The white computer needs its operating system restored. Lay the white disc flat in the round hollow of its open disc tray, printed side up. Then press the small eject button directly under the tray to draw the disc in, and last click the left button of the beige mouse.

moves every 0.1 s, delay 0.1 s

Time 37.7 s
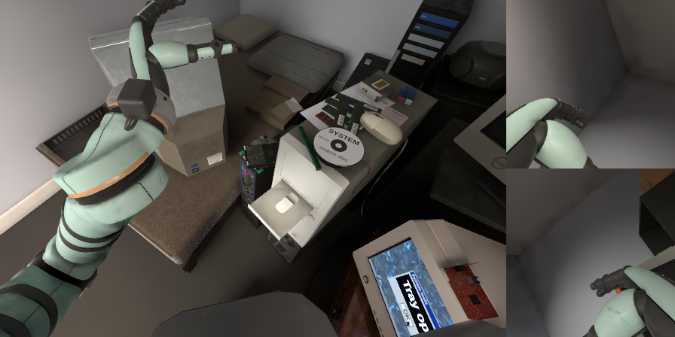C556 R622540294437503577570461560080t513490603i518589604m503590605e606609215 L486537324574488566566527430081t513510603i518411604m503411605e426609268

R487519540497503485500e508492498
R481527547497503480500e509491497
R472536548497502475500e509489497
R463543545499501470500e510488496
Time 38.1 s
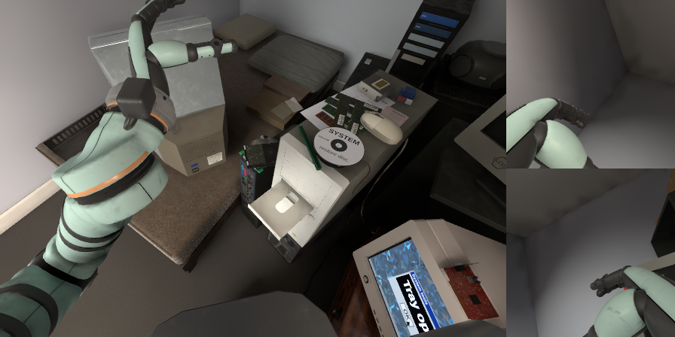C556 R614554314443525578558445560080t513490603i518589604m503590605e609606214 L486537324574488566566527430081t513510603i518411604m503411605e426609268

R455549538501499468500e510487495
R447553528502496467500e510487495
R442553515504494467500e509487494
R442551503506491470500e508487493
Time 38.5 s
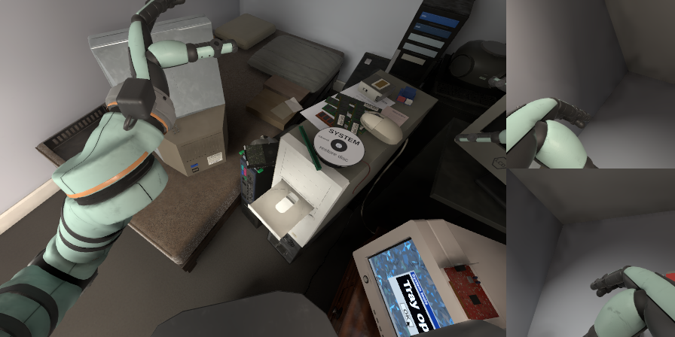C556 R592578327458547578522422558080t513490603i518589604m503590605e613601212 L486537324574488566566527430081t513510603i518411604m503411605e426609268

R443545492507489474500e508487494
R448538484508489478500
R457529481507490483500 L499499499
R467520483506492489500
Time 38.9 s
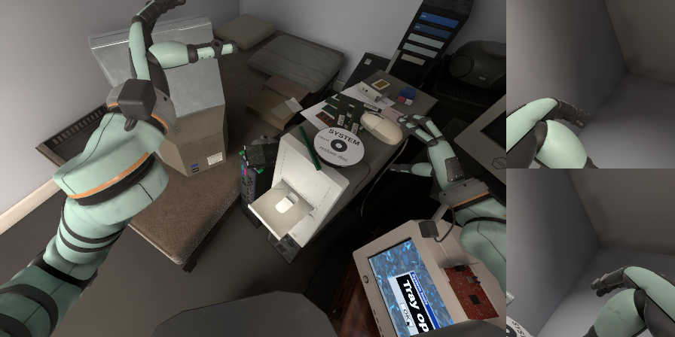C556 R570595322463551578486414549080t513490603i518589604m503590605e615597209 L486537324574488566566527430081t513510603i518411604m503411605e426609268

R479511487504494494500
R490504493501496497500
hold
R499499499
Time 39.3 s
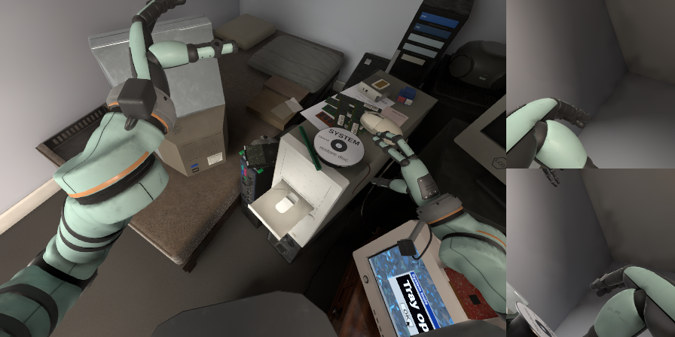C556 R565599319462550578478413545080t513490603i518589604m503590605e616595209 L486538324574488566566527430081t513510603i518411604m503411605e426609268

hold
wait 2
R499498498
R498497498
hold
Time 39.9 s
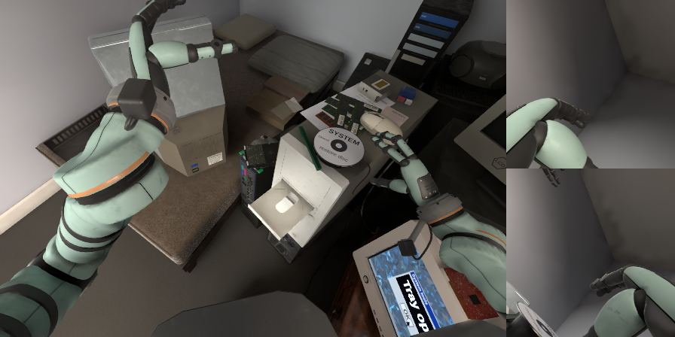C556 R565599319462550578478413545080t513490603i518589604m503590605e616595209 L486538324574488566566527430081t513510603i518411604m503411605e426609268

hold
hold
R499500499t500505501i500495501m500494500
R499503500t500511501i500489501m500489500
R498504500t500511501i500488501m500488500
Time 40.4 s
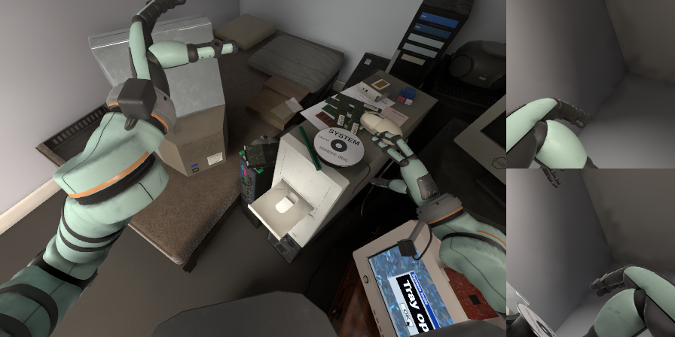C556 R564599319462550578478413545080t513492604i518586605m503586605e616595209 L486538324574488566566527430081t513510603i518411604m503411605e426609268

R498503500t500512500i500489500m500488500
R498503500t500511500i500489500m500488500
R498504500t500512500i500489500m500488500
R498504500t500512500i500489500m500488500
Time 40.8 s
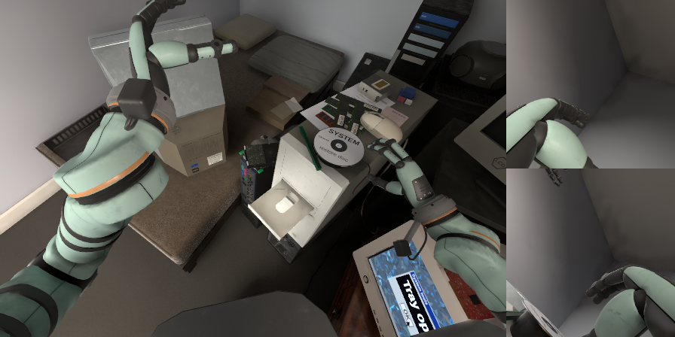C556 R564602320462550578478413545051t513507605i518570606m503571605e616596210 L486538324574488566566527430081t513510603i518411604m503411605e426609268

R498504501t500511500i500488500m500488500
R498504501t500510500i500494500m500495500
R498504500t500503500i500494500m500495500
R499504500t500503500m500496500
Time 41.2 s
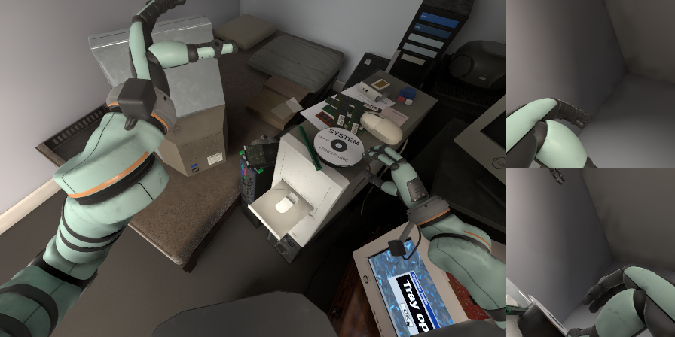C556 R563604321462550578478413545028t513518605i518559606m504559605e616597211 L486538324574488566566527430081t513510603i518411604m503411605e426609268

R499504500501501499500i500497499m500499499
R498503500t500507498i500495498m500498499
R497503501t500501500i500499500
R498503502t500504499i500498500m500498500
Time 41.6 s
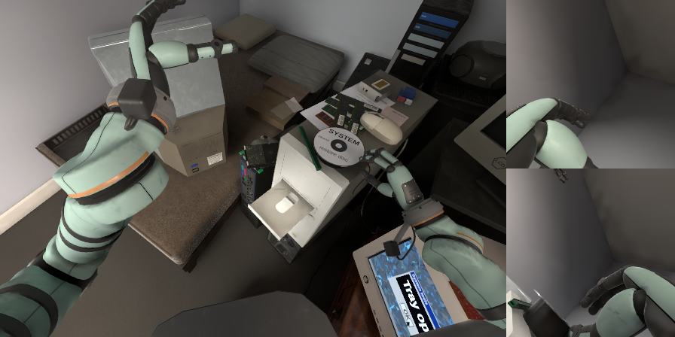C556 R563606321463550578478413545019t513523604i518554604m504557605e614599211 L486538324574488566566527430081t513510603i518411604m503411605e426609268

R498503502t501506499i500496500m500497500
R496503504t500500501i500501500m500500501
R494503508t500498501
R494502510
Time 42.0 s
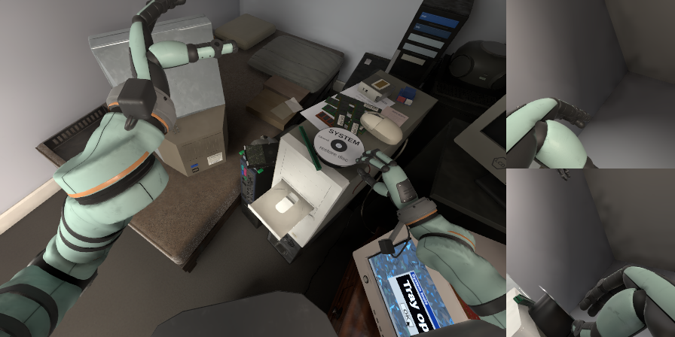C556 R561609323463550578478413545015t513526604i518553605m504555605e613602214 L486538324574488566566527430081t513510603i518411604m503411605e426609268

R494500510
R496499506
hold
hold
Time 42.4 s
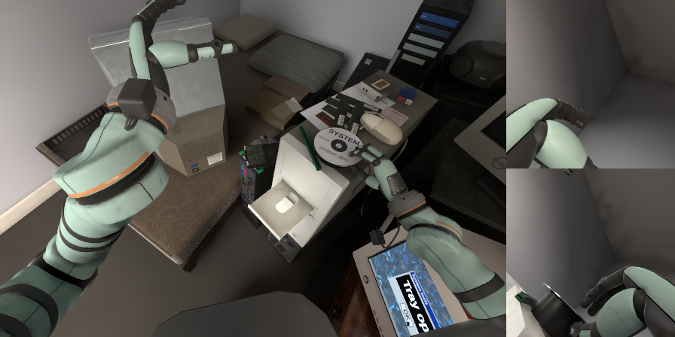C556 R560609327463550578478413545019t513524605i518555605m504555605e612605217 L486538324574488566566527430081t513510603i518411604m503411605e426609268

Rt500504500i500498500m500497500
Rt500506500i500496500m500495500
Rm500494500
Rt500505500i500496500m500494500
Rt500505500i500496500m500494500
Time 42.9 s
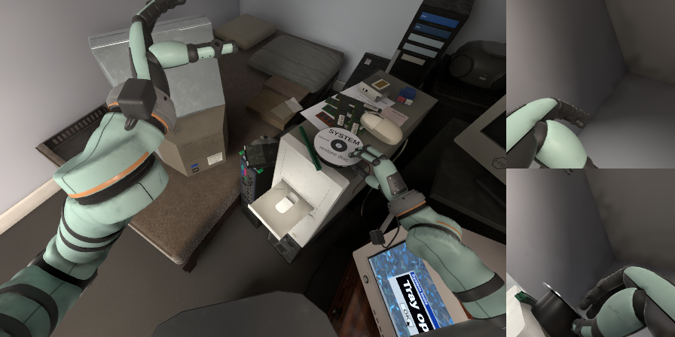C556 R560610327463550578478413545008t513529605i518551605m504549606e612605217 L486538324574488566566527430081t513510603i518411604m503411605e426609268

Rt500505500i500496501m500494500
Rt500505500i500496500m500494500
Rt500501500i500494500m500499500
Rt500503499i500497500m500497499
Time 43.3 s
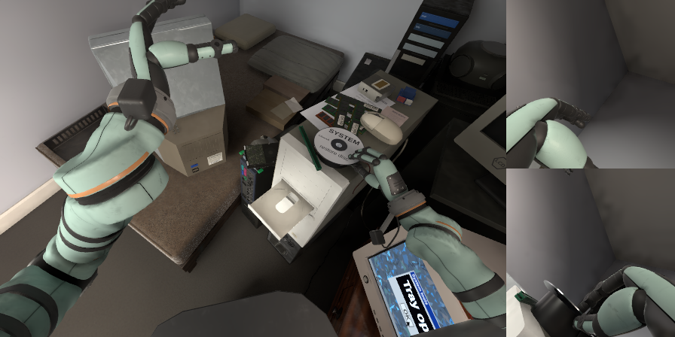C556 R560609327463550578478413545002t513532605i518547606m503546607e612605217 L486538324574488566566527430081t513510603i518411604m503411605e426609268

Rt500508497i500496498m500496497
Rt501513495i499495497m500495497
Rt501513495i499494497m500495497
Rm501494497
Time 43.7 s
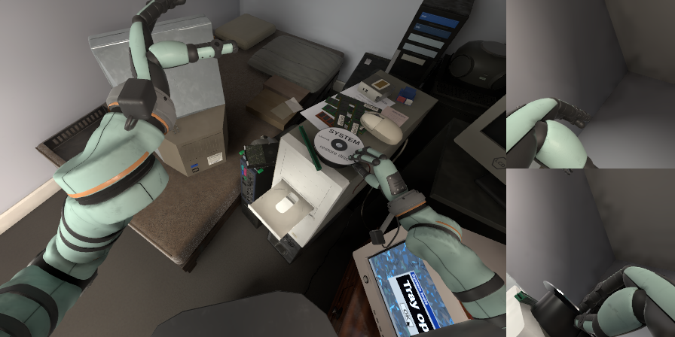C556 R560609327463550578478413544000t513534604i517546605m503546606e612605217 L486538324574488566566527430081t513510603i518411604m503411605e426609268

Rt501511496
R499499499
hold
hold
R499489498502499501500
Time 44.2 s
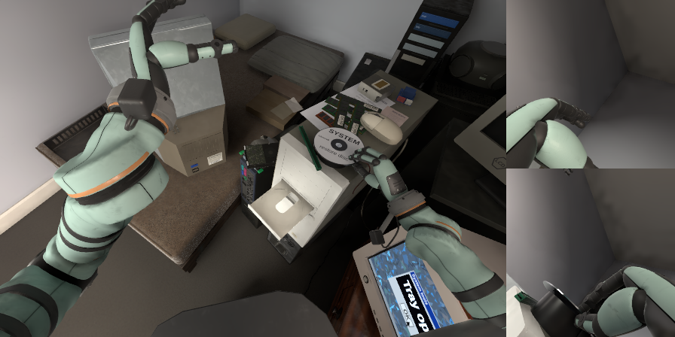C556 R560609327463549579478413544000t513534604i517545605m504546606e612605217 L486538324574488566566527430081t513510603i518411604m503411605e426609268

R499478498505499503500
R498473498507500504500
R494471497509500505500
R482476495509499505500
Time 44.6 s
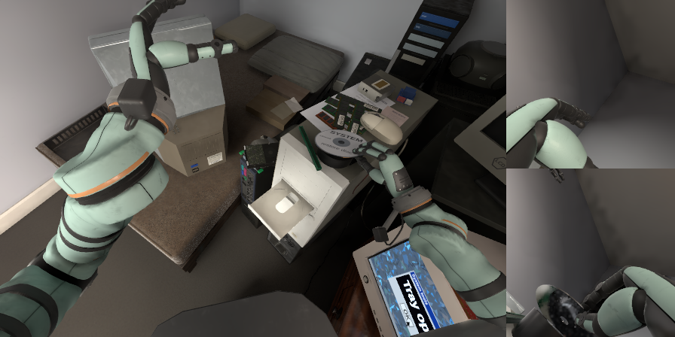C556 R559600327460541582482409537000t513535604i517545605m504544605e611605217 L486538324574488566566527430081t513510603i518411604m503411605e426609268

R470484492508499504500
R460491489507500503500
R454496488506500503500
R451498487505499503500t500508497i500493497
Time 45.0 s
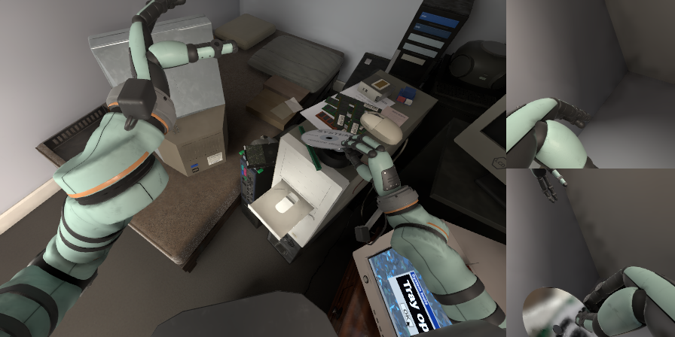C556 R545594324458529586488404526000t513536604i517546605m504544605e596616216 L486538324574488566566527430081t513510603i518411604m503411605e426609268

R451500487505499502500
R453504486505499502500
R458511485504498502500
R477525486500498500500
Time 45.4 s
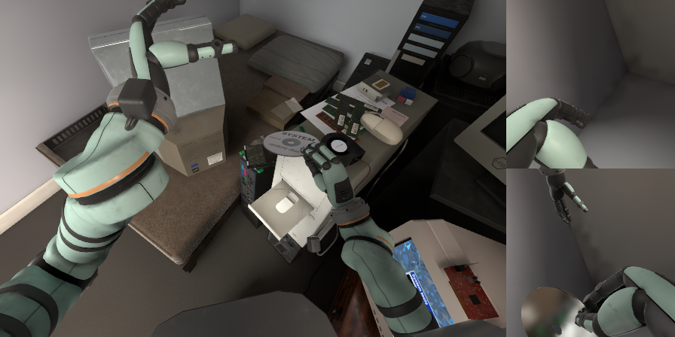C556 R524596318457521588491402519000t513536604i517545605m504544605e581623214 L486538324574488566567527430081t513510603i518411604m503411605e427609268

R498539487496498498500
R509546488495498497500
R514546489495498497500
R514545489494499497500
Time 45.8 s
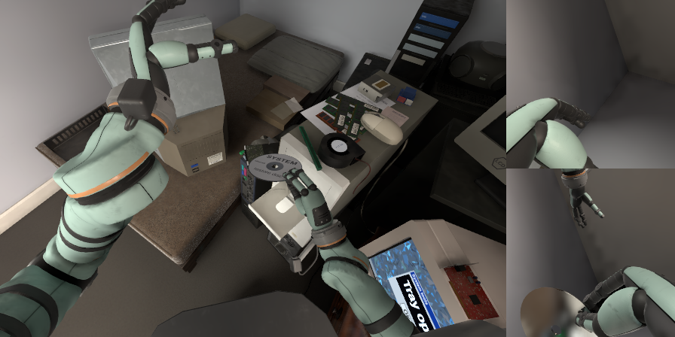C556 R523613313456526586488403523000t513536604i517545605m504544605e589619211 L486537324574488566566527430081t513510603i518411604m503411605e427609268

R513544490493499496500
R513541491493500496500
R512536492493500496500
R509527494495500497500
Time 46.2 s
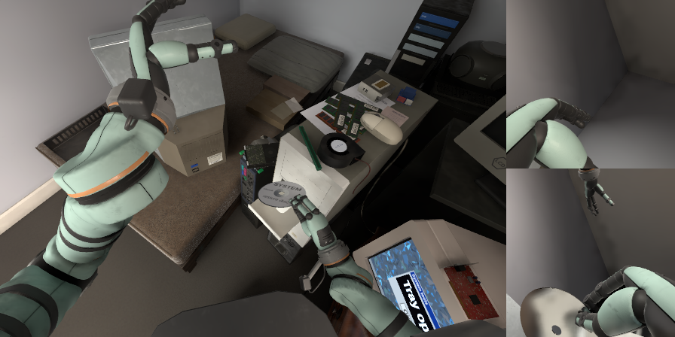C556 R529633309456536582483407532000t513536604i517545605m504544605e594616210 L486538324574488566566527430081t513510603i518411604m503411605e427609268

R506518496496500498500
R503509498
hold
hold
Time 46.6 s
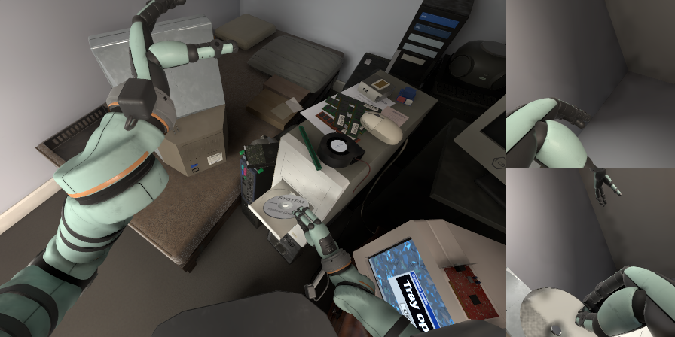C556 R531641308457541580481409537000t513536604i517545605m504544605e595615211 L486538324574488566566527430081t513510603i518411604m503411605e426609268

hold
R502507498499500499500
R504516498
R505519498499500499500
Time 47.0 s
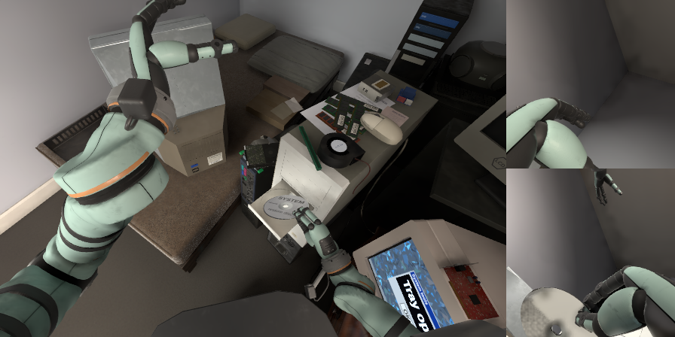C556 R532643307457542580480409537000t513536604i517545605m504544605e595616211 L486538324574488566566527430081t513510603i518411604m503411605e427609268

R505520498498500498500
R504518498498500498500
R503515498498500499500
R502514498498500499500
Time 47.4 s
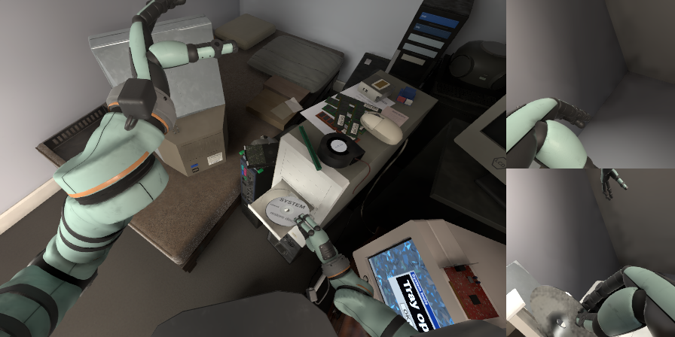C556 R534652307458545579479411539000t513535604i517545605m504544605e595616213 L486538324574488566566527430081t513510603i518411604m503411605e426609268

R501513498498500499500
R501512498
R501510498t500507498i500496499m500497499
Rt500503499i500499499m500499499
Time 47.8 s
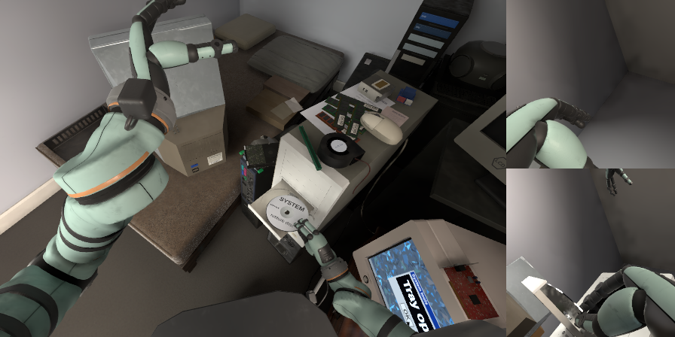C556 R535658306458547578478412541000t513534604i517544604m504545605e594617215 L486538324574488566566527430081t513510603i518411604m503411605e426609268

Rt500501500i500501500m500499500
Rt500500499i500502500m500501500
Rt500499499i500502500m500502500
Rt500499499i500503500
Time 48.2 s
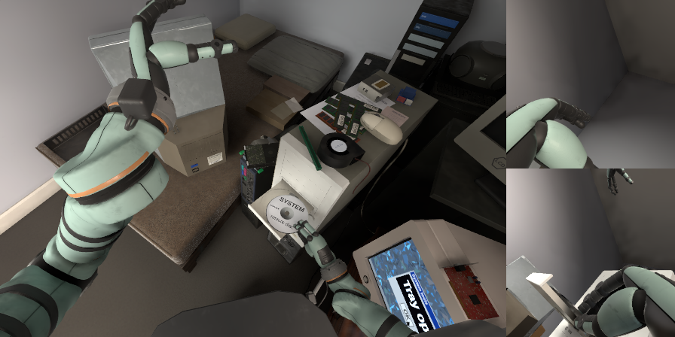C556 R535659306458547578478412541002t513532604i518546605m504546606e594617215 L486538324574488566566527430081t513510603i518411604m503411605e426609268

R500499499t500495500i500506501m500507500
Rt500491500i500508500m500510499
Rm500508500
Rt500495500i500504500
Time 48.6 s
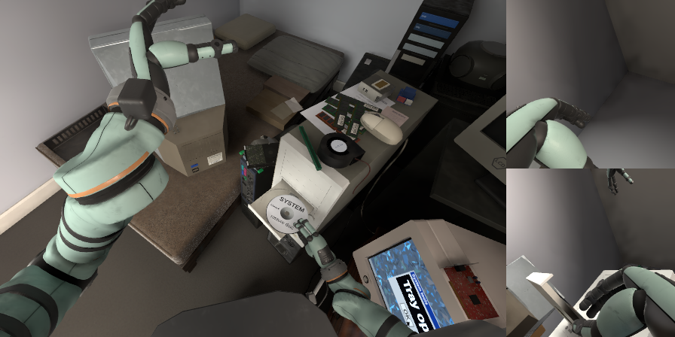C556 R535659306458547578478412541017t513525604i518553605m504555605e594617215 L486538324574488566566527430081t513510603i518411604m503411605e426609268

R500499499
R505499496
R511499493
R514500492
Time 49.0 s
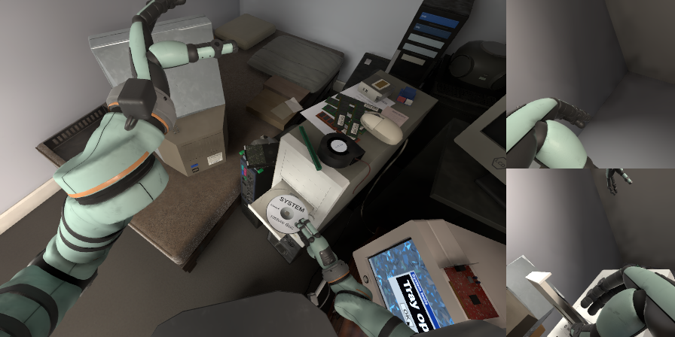C556 R538660305458547578478412541020t513523604i518555605m504556605e596616214 L486538324574488566566527430081t513510603i518411604m503411605e427609268

R514502492
R511504494
R508506497
R504504498
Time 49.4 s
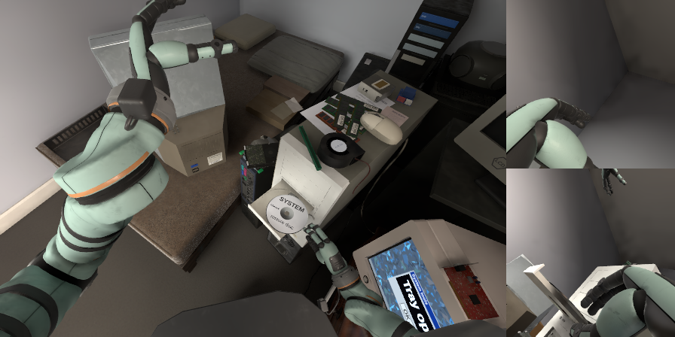C556 R543662302458547578478412541020t513523604i518555605m504556605e598615214 L486538324574488566566527430081t513510603i518411604m503411605e426609268

hold
hold
hold
R497500499
R495501500
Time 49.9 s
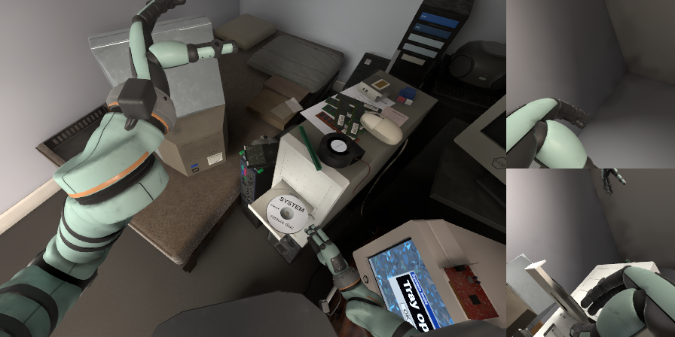C556 R543663302458547578478412541020t513523604i518555605m504556605e598615214 L486538324574488566566527430081t513510603i518411604m503411605e426609268

R495500502
R495499504
R495499505
R495498504
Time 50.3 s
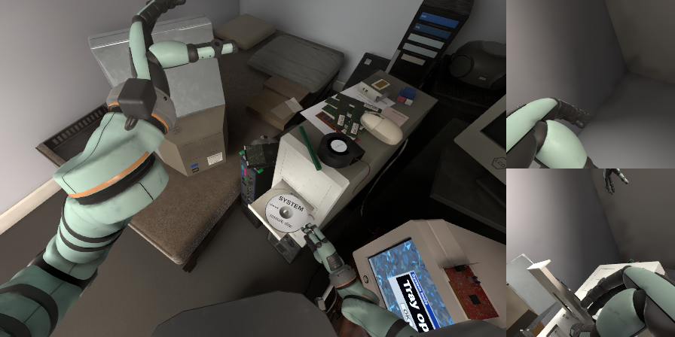C556 R541663304458547578478412541020t513523604i518555605m504556605e596616216 L486538324574488566566527430081t513510603i518411604m503411605e426609268

R495497504
R495497505
R497497503
R499498500
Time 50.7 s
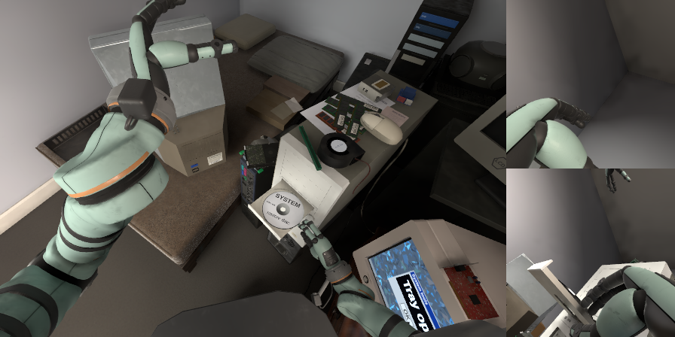C556 R539662306458547578478412541020t513523604i518555605m504556605e595617217 L486538324574488566566527430081t513510603i518411604m503411605e426609268

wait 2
R499498500
R499498503
R498499504
R498499503
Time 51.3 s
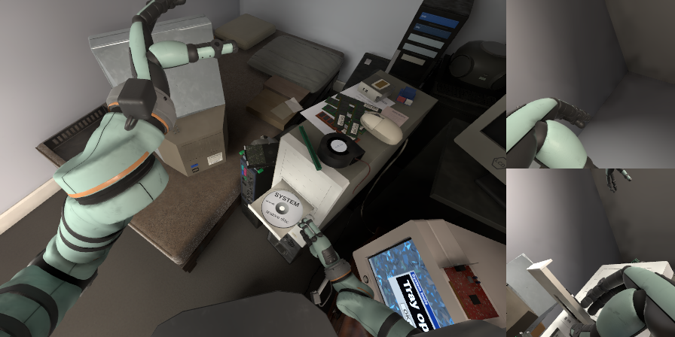C556 R538662307458547578478412541020t513523604i518555605m504556605e595618217 L486538324574488566566527430081t513510603i518411604m503411605e426609268

R498499502
R497499502
R497499502
hold
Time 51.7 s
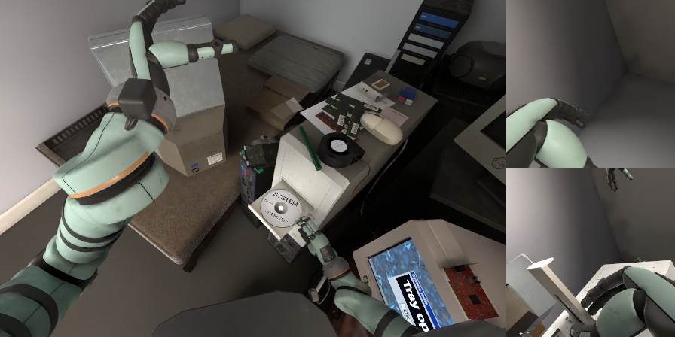C556 R538663309458547578478412541020t513523604i518556605m504556605e594618218 L486538324574488566566527430081t513510603i518411604m503411605e426609268

hold
Rm499500500
hold
Rm499499500
R500499500
hold
Rm501500500
hold
Ri500499501
Re503499504
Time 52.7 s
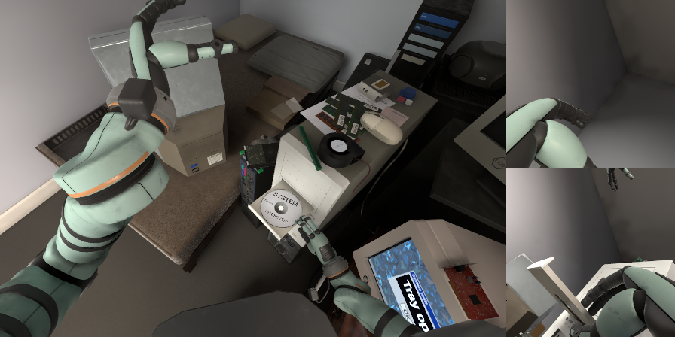C556 R538663309458547578478412541021t513523604i518556606m504556605e594618218 L486538324574488566566527430081t513510603i518411604m503411605e426609268

Re512496514
Re520494523
Ri500499499e521493528
Rm500499500e519492531
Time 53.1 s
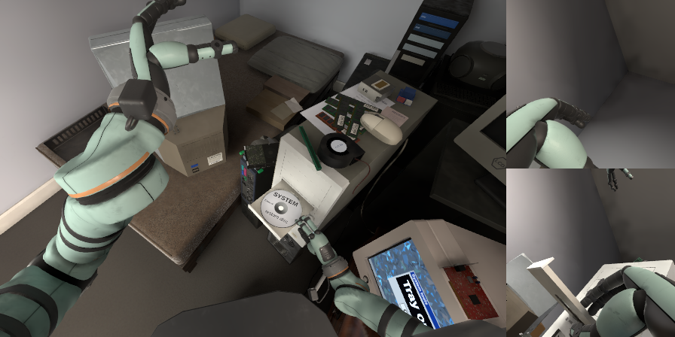C556 R538663309459547578478412541021t513523604i518556606m504556605e602616227 L486538324574488566566527430081t513510603i518411604m503411605e426609268

Re517491534
R504497497500501502500e514491526
R511493495499502505500m499499499e511492509
R514494495498503509500
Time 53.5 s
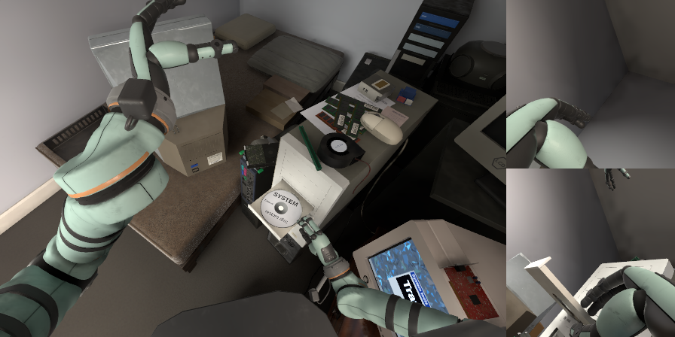C556 R540661308458546578482411542020t513523604i518555605m504555605e608612236 L486538324574488566566527430081t513510603i518411604m503411605e427609268

R513500496497504512500m500501500
R509504499497505514500
R503507500497505515500
R499509499497505515500
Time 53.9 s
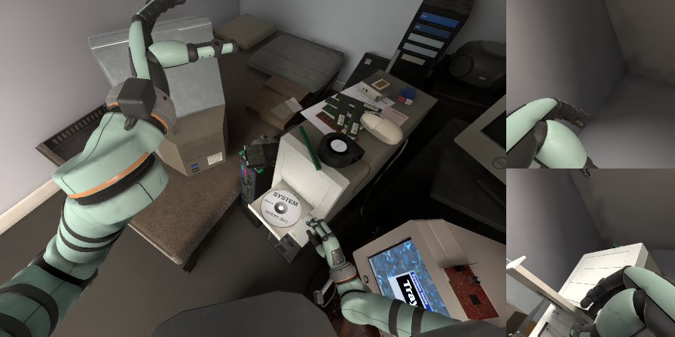C556 R544663307454540579504412547020t513523604i518555605m504556605e606614235 L486537324574488566566527430081t513510603i518411604m503411605e426609268

R498509498497505515500
R497509498497505515500
R496509499497505515500
R496510499497506515500
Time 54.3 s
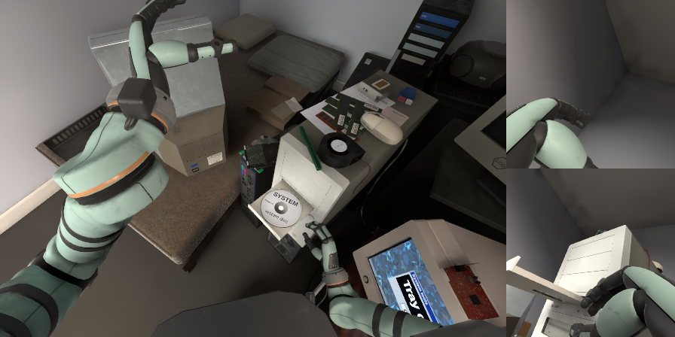C556 R543668307451533581528418550020t513523604i518555605m504556605e598619235 L486537324574488566566527430081t513510603i518411604m503411605e427609268

R496510498496506515500
R496509498496505515500
R496509499497505515500
R496509499497505513500
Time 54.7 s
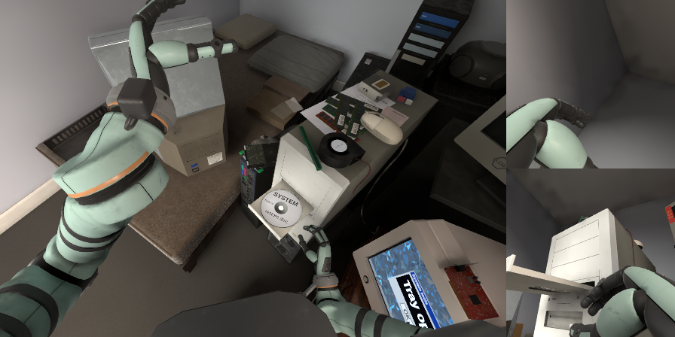C556 R542672307451525584550430550020t513523604i518555605m504556605e590623235 L486537324574488566566527430081t513510603i518411604m503411605e427609268

R497507499497504510500
R498503499498502507500
R499500499
hold
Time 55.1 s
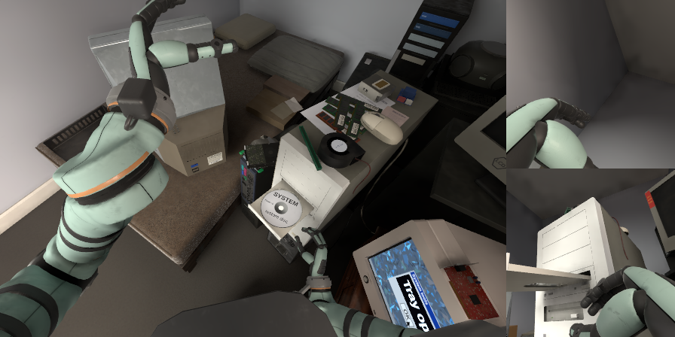C556 R541675306451522585560437550020t513523604i518555605m504556605e587625235 L486537324574488566566527430081t513510603i518411604m503411605e427609268

R500499499
hold
Rt503502501i500504501
Rt522512498i501522500m500511503
Rt539528488i503540495m499532503
Rt539542474i504555479m500556492
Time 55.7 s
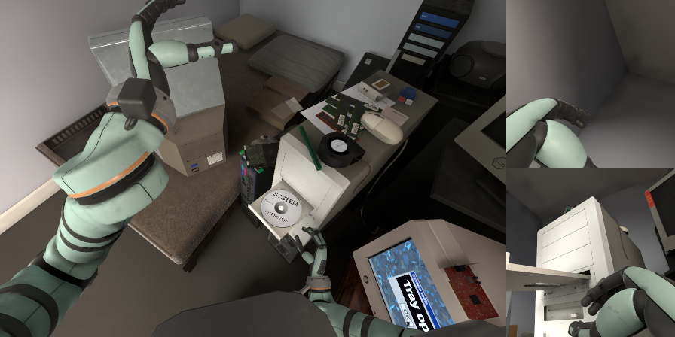C556 R541675306452522585559437550024t526528604i518568606m504562607e587625235 L486537324574488566566527430081t513510603i518411604m503411605e427609268

Rt519549464m500556482
Rt496542467i502523484
Rt492523480i501508493m499522485
Rt494507495i500502498m498512492
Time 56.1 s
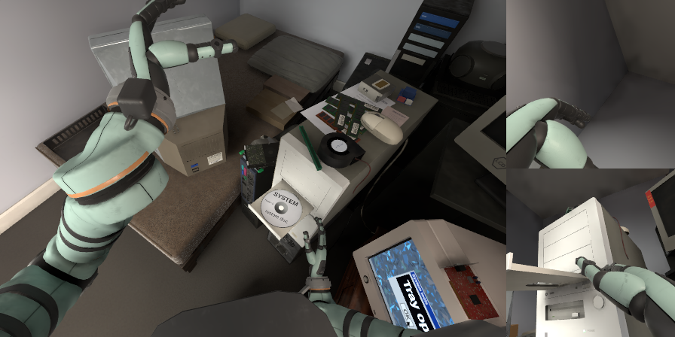C556 R540675306451522584559437551018t555581566i522616586m507608602e587625235 L486537324574488566567527430081t513510603i518411604m503411605e427609268

Rt497498505i501494505m498492503
Rt494490512i502485512m497447500
Rt485486514i502481514m496425470
Rt480485510m498440452
